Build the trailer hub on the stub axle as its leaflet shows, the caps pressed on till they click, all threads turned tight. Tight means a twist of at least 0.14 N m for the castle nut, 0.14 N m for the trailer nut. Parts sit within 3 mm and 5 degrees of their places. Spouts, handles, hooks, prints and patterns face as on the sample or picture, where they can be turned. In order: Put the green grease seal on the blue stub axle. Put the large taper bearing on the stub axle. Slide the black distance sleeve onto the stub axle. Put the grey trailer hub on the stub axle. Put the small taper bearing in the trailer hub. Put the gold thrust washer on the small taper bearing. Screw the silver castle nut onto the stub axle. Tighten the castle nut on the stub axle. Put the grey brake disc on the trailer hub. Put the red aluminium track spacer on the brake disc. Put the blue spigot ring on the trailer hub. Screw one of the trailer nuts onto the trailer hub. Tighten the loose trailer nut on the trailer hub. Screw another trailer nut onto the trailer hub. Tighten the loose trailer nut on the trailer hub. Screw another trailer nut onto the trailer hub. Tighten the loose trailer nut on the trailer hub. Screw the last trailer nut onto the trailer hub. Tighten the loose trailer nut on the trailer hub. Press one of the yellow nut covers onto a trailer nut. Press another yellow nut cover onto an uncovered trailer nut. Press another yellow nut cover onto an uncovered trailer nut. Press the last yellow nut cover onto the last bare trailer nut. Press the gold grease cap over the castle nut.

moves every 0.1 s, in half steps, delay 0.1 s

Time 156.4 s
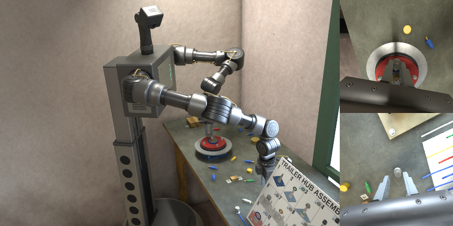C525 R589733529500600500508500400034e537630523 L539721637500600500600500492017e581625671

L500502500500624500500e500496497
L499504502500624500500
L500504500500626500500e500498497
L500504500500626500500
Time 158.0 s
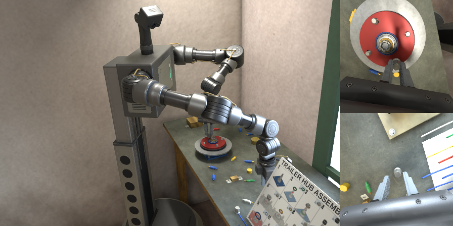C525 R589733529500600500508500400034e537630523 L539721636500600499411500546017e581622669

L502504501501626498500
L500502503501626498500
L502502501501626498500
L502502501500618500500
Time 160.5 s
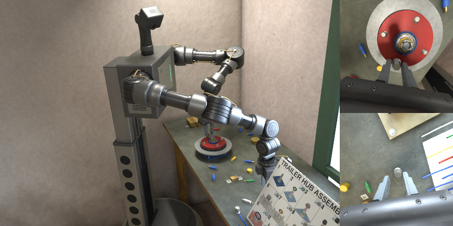C525 R589733529500600500508500400034e537631522 L539722637500600500416500445027e581623669

L500498500500378500500
L500500500500378500500e500500500
L500502500500378500500
L500500500500378500500
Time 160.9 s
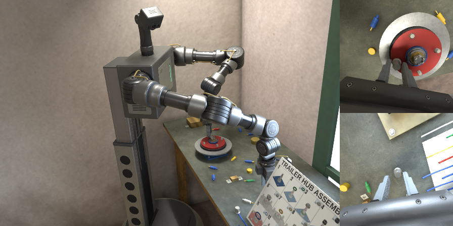C525 R589733529500600500508500400034e537631522 L539721637500600500487500401027e581623670

L498500499500378500500
L500500500500378500500e497502498
L500500500500378500500
L500500500500376500500
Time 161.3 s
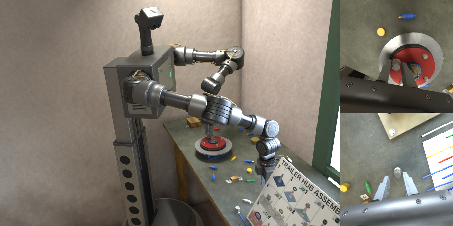C525 R589733529500600500508500400034e537631522 L539722637500600500567500426027e581624670

L499500502500376500500
L499500502500386500500e500502500
L500500500500426500500
L500500500500470500483
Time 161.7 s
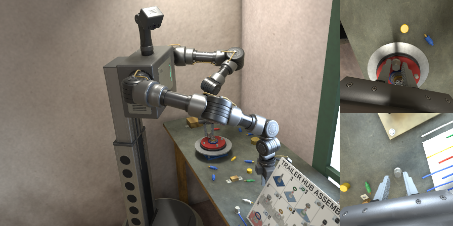C525 R589733529500600500508500400034e537631522 L539722637500600500600500503027e581625670

L500500500
L500498500500510500500
L500500500500550500500
L500500500500594500500
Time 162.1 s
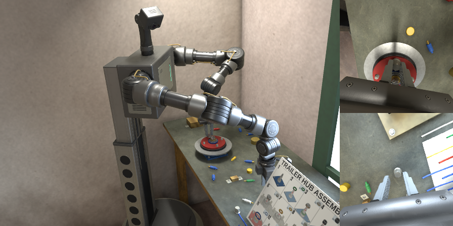C525 R589733529500600500508500400034e537631522 L539722637500600500599500514017e581625670

L500500500500616500500e498494496
L500500500500624500493
L500500500500624500500
L500500500500626500500
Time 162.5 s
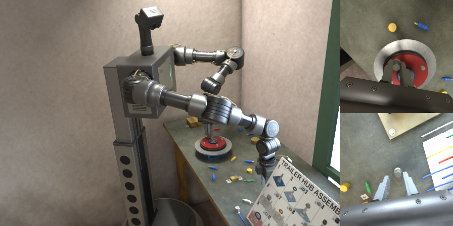C525 R589733529500600500508500400034e537631522 L539722637500600500582500443017e581624670

L500500500500626500500e498494496
L499500502500626500500
L499500502500624500500
L499500502500624500500
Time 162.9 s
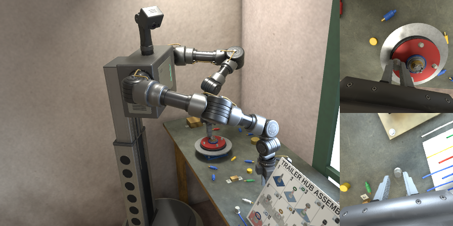C525 R589733529500600500508500400034e537630522 L539722636500600500507500400017e581623670

L499500502500626500500e499490494
L499500502500624500500
L499500502501626498500
L499500502500624500500
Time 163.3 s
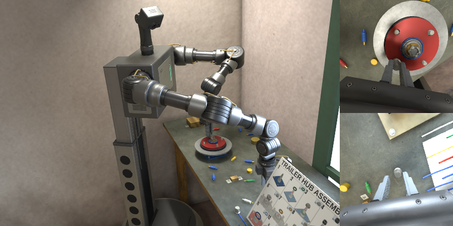C525 R589733529500600500508500400034e537631522 L539722636500600500427500431017e581622669

L500500503500624500500
L500500503500624500500
Re500498500 L500500503500624500500e499492494
L500500503500626500500
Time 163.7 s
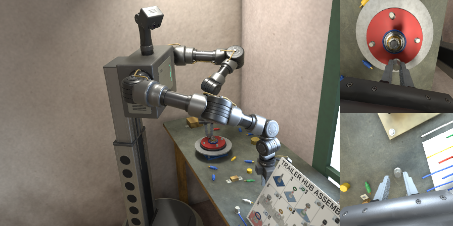C525 R589733529500600500508500400034e537630522 L539722636500600500401500512017e581623669

L500500503500626500500
L500500503500624500500
L500500503500624500500e501492496
L502500501500624500500
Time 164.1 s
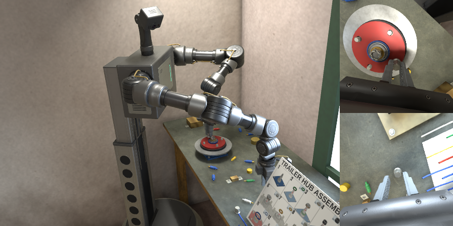C525 R589733529500600500508500400034e537630522 L539722636500600500447500585017e581622668

L502500501500624500500
L502500501500616500500
L502500501500576500500
L502500501500532500500
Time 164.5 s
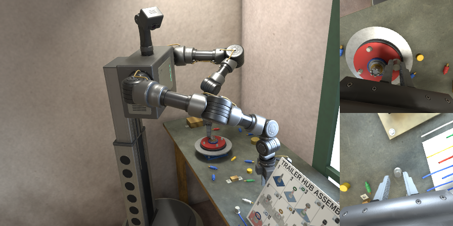C525 R589733529500600500508500400034e537630522 L539722637500600500530500595017e581621667

hold
hold
L500500500500498500510
L500500500500490500500
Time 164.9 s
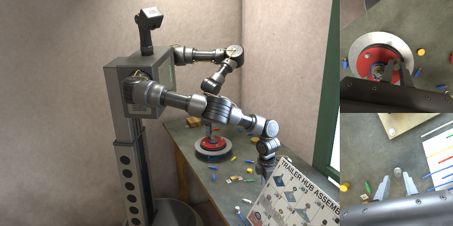C525 R589733529500600500508500400034e537630522 L539722637500600500544500590017e581621668

L500500500500450500500
Re502500501 L500500500500406500500e500498500
L500498500500382500500
L500498500500378500500
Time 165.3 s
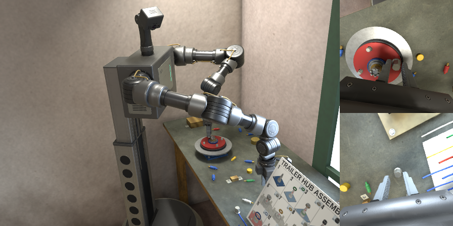C525 R589733529500600500508500400034e537630522 L539722637500600500512500599027e581621667

L499500502500378500500
L500500500500378500500e499504502
L500500500500376500500
L500500500500378500500
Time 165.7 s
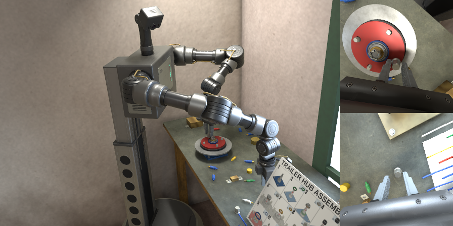C525 R589733529500600500508500400034e537630522 L539722637500600500432500573027e581622668

L500500500500378500500e499502502
L500500500500378500500
L500500500501378498500
L500500500501378498500e498504496
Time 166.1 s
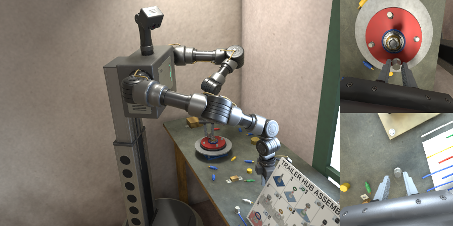C525 R589733529500600500508500400034e537630522 L539722637500600500400500495027e581622669

L500500500500378500500
L499500502500378500500
L499500502500376500500e498500499
L500500500500378500500
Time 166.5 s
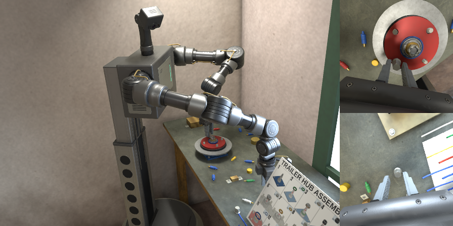C525 R589733529500600500508500400034e537630522 L539722637500600500439500420027e581624670

L500498500500378500500
L500498500500378500500
L500500500501376498500
L500500500500376500500e497502498
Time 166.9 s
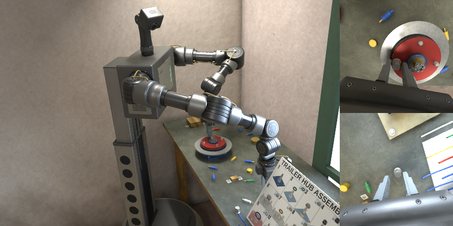C525 R589733529500600500508500400034e537630522 L539722637500600500521500402027e581624670

L500500500500378500500
L500500500500378500500
L497500500500378500500e500500497
L500500500500386500500
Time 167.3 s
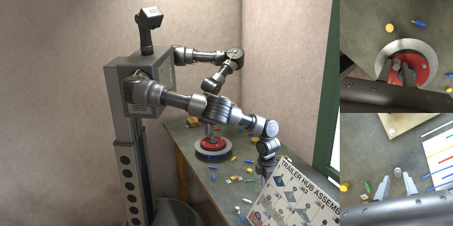C525 R589733529500600500508500400034e537630522 L539722637500600500589500454027e581625670

L500500500500426500500
L500500500500468500483
L500500500500494500500
L500500500500510500500
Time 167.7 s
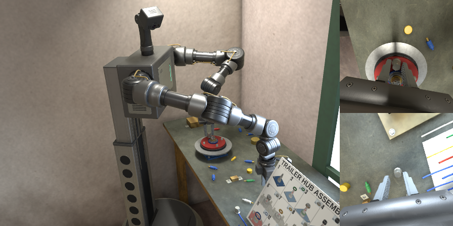C525 R589733529500600500508500400034e537630522 L539722637500600500600500508027e581625670

L500500500500550500500
L500500500500592500500
L500500500500616500500
L499500502500622500493e498494496
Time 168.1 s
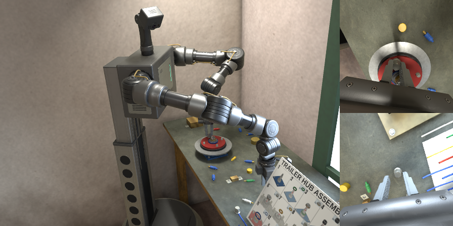C525 R589733529500600500508500400034e537630522 L539722637500600500597500475017e581625670

L499500502500622500500
L499500502500622500500
L499500502500622500500
L499500502500624500500e499492494
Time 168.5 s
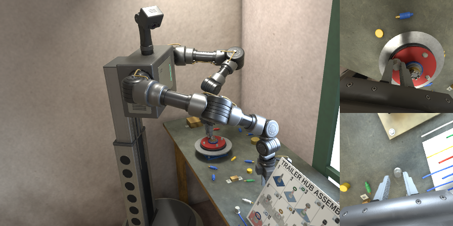C525 R589733529500600500508500400034e537630523 L539722637500600500544500410017e581624670

L499500502500624500500
L499500502500622500500
L499500502500622500500
Re499500502 L499500502500622500500e499494494
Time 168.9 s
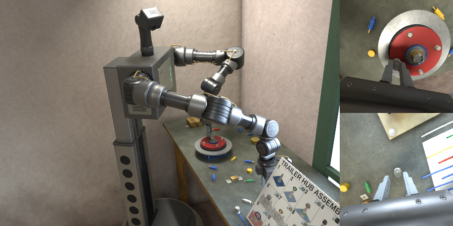C525 R589733528500600500508500400034e537630522 L539722636500600500459500409017e581623669

L499500502500624500500
L499500502500624500500
L499500502500624500500
L499500502500622500500e501492496
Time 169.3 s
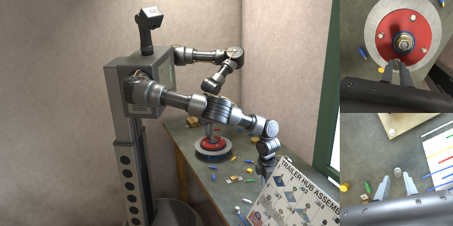C525 R589733529500600500508500400034e537630522 L539722636500600500404500473017e581623669

L499500502500622500500
L499500502500622500500
L499500502500622500500
L499500502500622500500e500494497
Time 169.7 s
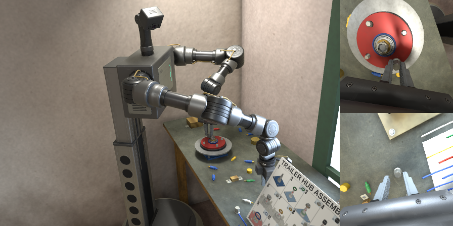C525 R589733529500600500508500400034e537631522 L539722636500600500418500557017e581622668

L499500502500622500500
L499500502500624500500
L500500500500624500500
L500500500500616500500e501494496
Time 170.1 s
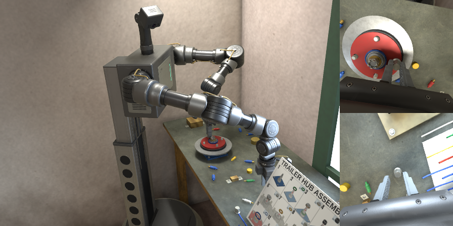C525 R589733529500600500508500400034e537630523 L539722637500600500490500599017e581621668

L500500500500576500500
hold
L500500500500506500500
hold
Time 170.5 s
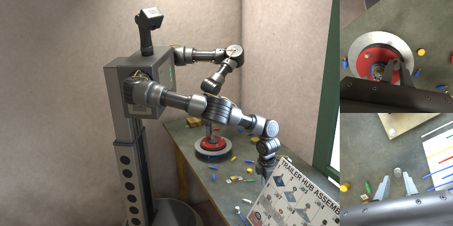C525 R590733529500600500508500400034e537630522 L539722637500600500544500590017e581620667

hold
R498504496500498500500 L500500500500498500510
R498510493 L500500500500490500500
R498520493 L500500500500450500500
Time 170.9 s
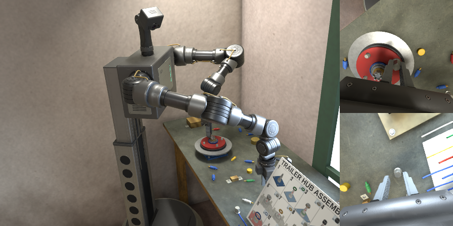C525 R589733528500600500509500400034e537631522 L539722637500600500544500590017e581620667

R500528497 L500500500500406500500
R500528500 L499500502500384500500
R499522502 L499500502500380500500e502500501
R500512500 L500498500500378500500
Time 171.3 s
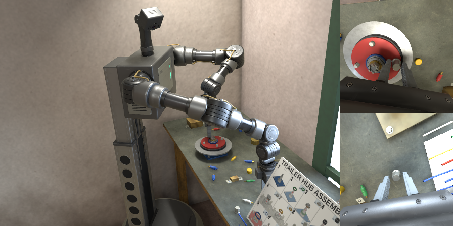C525 R589738528500600500509500400034e537635523 L539722637500600500491500600027e581622668

R500504500 L500498500500376500500
L499500502500378500500e502504504
L500500500500378500500
L500500500500378500500
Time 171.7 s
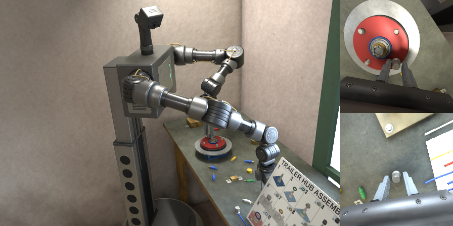C525 R589740528500600500509500400034e537636524 L539722637500600500418500557027e581622668

L500498500500378500500
L500500500501378498500e501502498
L500500500501378498500
L500500500500378500500e498498499
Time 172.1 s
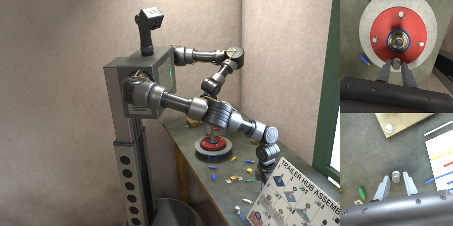C525 R589740528500600500509500400034e537636524 L539722637500600500403500474027e581623669

L500502500500378500500
L500500500500376500500
L500498500500378500500
L499500502500378500500
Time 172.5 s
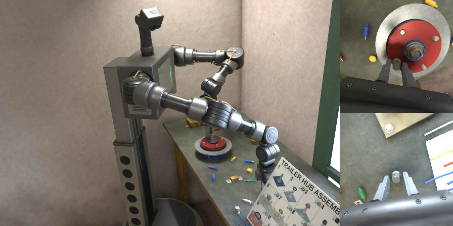C525 R589740527500600500509500400034e537636524 L539722637500600500457500410027e581623669

L499500502500378500500e498500499
L498500499501378498500
L501500498501378498500
L498500499500378500500
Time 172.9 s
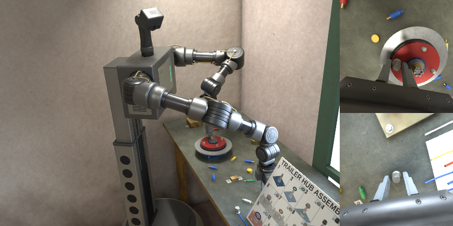C525 R589740528500600500509500400034e537636524 L539722637500600500542500409027e581624669

L499500502500378500500
L500500503500378500500e502500504
L500500500500386500500
L500500500500426500500
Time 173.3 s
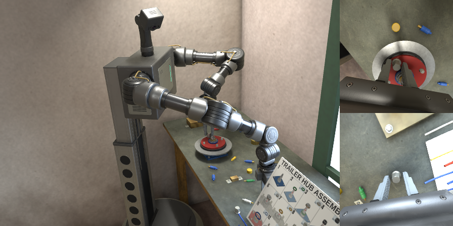C525 R589740528500600500509500400034e537636524 L539722637500600500596500473027e581625670

L500500500500468500483
L500498500500494500500
L500500500500510500500
L500500500500550500500
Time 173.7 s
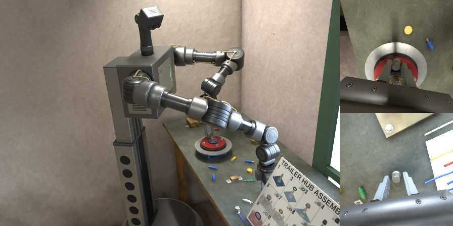C525 R589740528500600500509500400034e537636524 L539722637500600500600500507017e581625670

L500500500500592500500
L500500500500618500493e501494498
L500500500500624500500
L498500499500626500500
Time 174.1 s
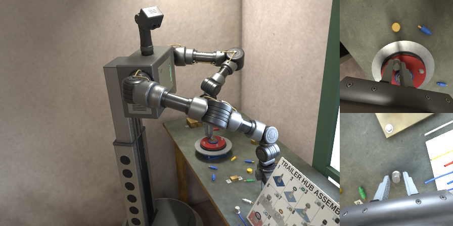C525 R589740528500600500509500400034e537636524 L539722637500600500589500454017e581625670

L497500500500624500500e501492496
L497500500500622500500
L497500500500624500500
L499500502500624500500
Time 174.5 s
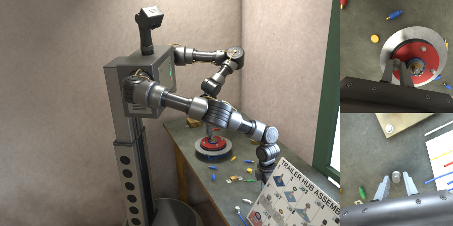C525 R589740528500600500509500400034e537636524 L539722637500600500521500402017e581624669

L499500502500624500500e498498499
L499500502500624500500
L499500502500624500500
L499500502500624500500e496492495
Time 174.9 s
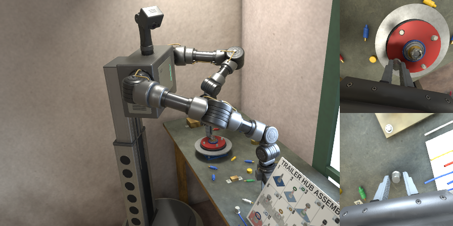C525 R589740527500600500509500400034e537636524 L539722636500600500437500422017e581624669

L499500502500624500500
L499500502500624500500
L499500502500624500500
L499500502500624500500e500494497
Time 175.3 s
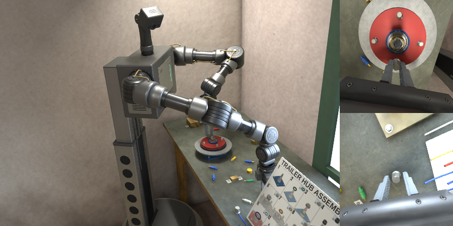C525 R589740527500600500509500400034e537636524 L539722636500600500400500499017e581623669

L500500503500624500500
L500500503500624500500
L500500503500624500500
Re501500498 L500500503500624500500e498494493
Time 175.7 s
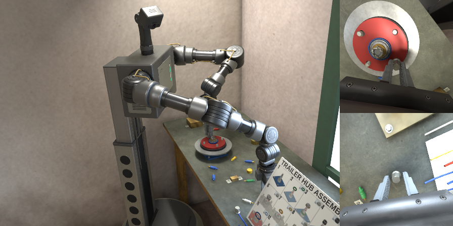C525 R589740527500600500509500400034e537636524 L539722636500600500436500577017e581622668

L500500503500616500500
L502500501500576500500
L500500500500530500500
hold
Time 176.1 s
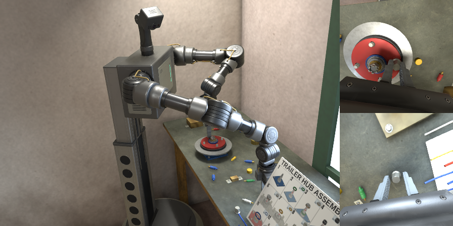C525 R589740527500600500509500400034e537635524 L539722637500600500506500600017e581621668

hold
L500500500500498500510
L500500500500492500500
L502500501500460500500
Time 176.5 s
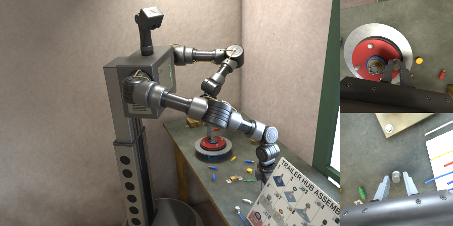C525 R589740528500600500509500400034e537635524 L539722637500600500507500600017e581621668

L500500500500426500500
L500500500500408500500
Re502500501 L500500500500404500500e500500497
L500500500500404500500
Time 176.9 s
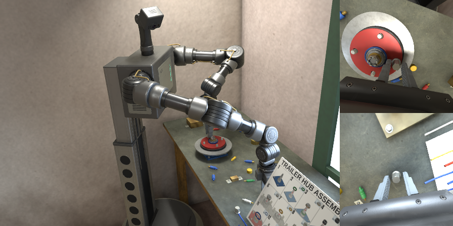C525 R589740528500600500509500400034e537635524 L539722637500600500457500590027e581622668

L500500500500410500500
L499500502500440500500
L499500502500476500483
hold
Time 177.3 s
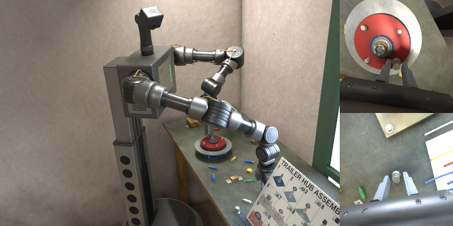C525 R589740528500600500509500400034e537635524 L539723637500600500418500557027e581622669

L500500500500504500500
L497498500500512500500
L497498500500520500500
L497498500500526500493
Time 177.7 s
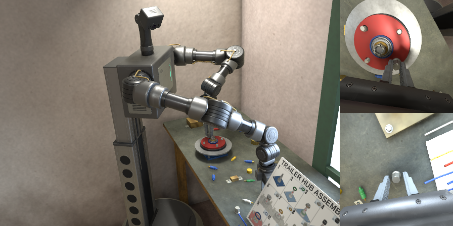C525 R589740528500600500509500400034e537635524 L539723637500600500421500561017e581622669

L497498500500528500500
L497498500500528500500
L497498500500528500500
L497498500500530500500
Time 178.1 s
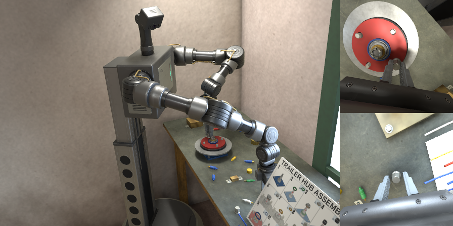C525 R589740528500600500509500400034e537635524 L539723637500600500434500575017e581622668

L497498500500530500500
L497498500500530500500e499492494
L497498500500528500500
L497498500500522500500
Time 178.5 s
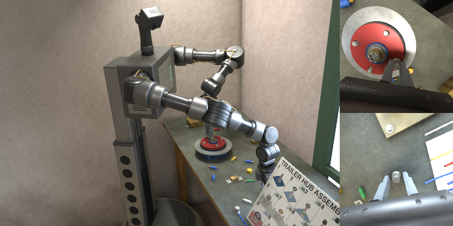C525 R589740528500600500509500400034e537635524 L539723637500600500450500586017e581622668

L498500499500494500500
L497500500
hold
hold
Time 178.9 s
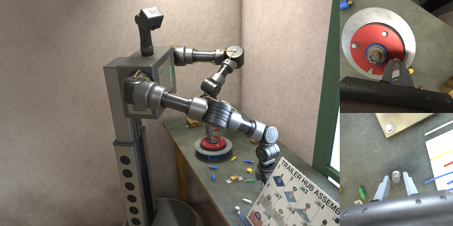C525 R589740528500600500509500400034e537636524 L539723636500600500450500586017e581622668

hold
R500500500500500500476
hold
hold
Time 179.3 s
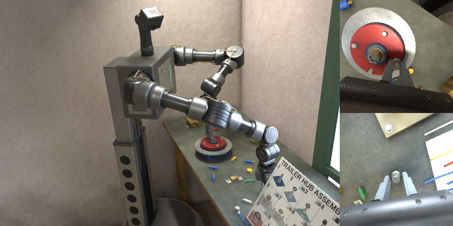C525 R589740527500600500509500400024e537636524 L539723636500600500449500586017e581622668

hold
L502500501500500500510
L502500501500500500508
R499492502500498500500
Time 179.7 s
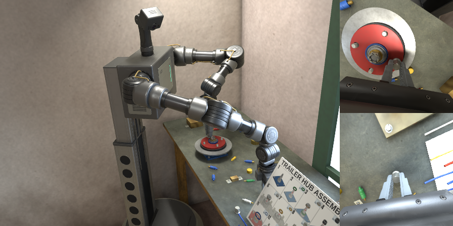C525 R589740527500600500509500400017e537636524 L539723636500600500450500586018e581622668

R499470504500494500500
R494446515500482500500
R480434537500460500500e492442474
R465436564500436500500e493446475 L497492500
